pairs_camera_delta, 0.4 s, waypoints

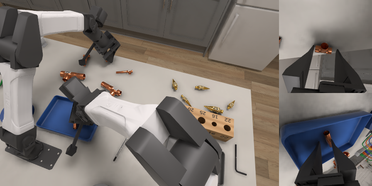R -230 111 588, -48 17 86, -87 -23 -44, 28. L -161 -178 790, 37 24 90, -58 -70 43, 56. Camera 579, 0 -55 -84

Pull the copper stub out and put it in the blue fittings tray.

R: position x=+17 y=-16 z=-47 rotation rx=+1.3 ry=-1.1 rz=+0.8 grip=+25 | L: position x=-1 y=-7 z=-17 rotation rx=+0.3 ry=+0.1 rz=-0.1 grip=+3
